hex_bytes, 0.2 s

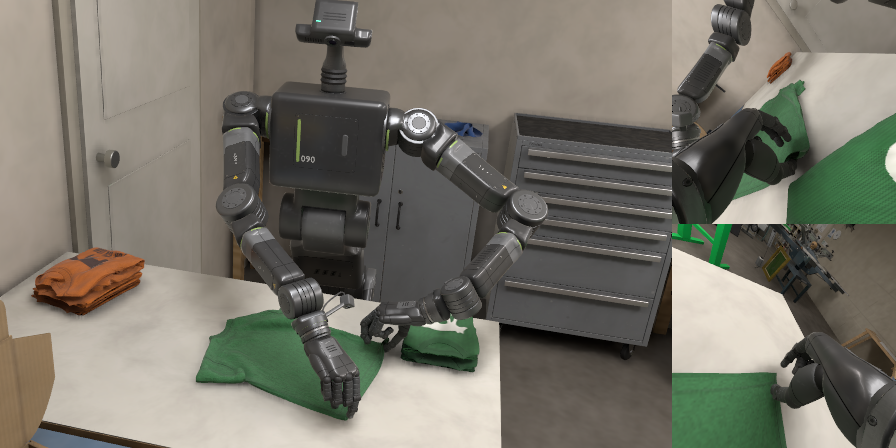R 67 802 1070, 10 98 -14, 59 -17 -79, 18, tips 15 24 125, 15 70 126, 6 43 74, -10 40 66, -21 39 59. L 149 800 1308, -35 94 3, 91 35 -24, 28, tips 15 -25 124, 24 -68 125, 6 -68 125, -10 -40 66, -21 -39 59. Base. Camera 1590, 3 37 93, 100 -7 0

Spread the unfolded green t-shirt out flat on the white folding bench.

80780D7F0800800800D1580080080080080080080080080080080080080080080080280D7EE7E8807800B55800800800800800800800800800800800800800800800800800800
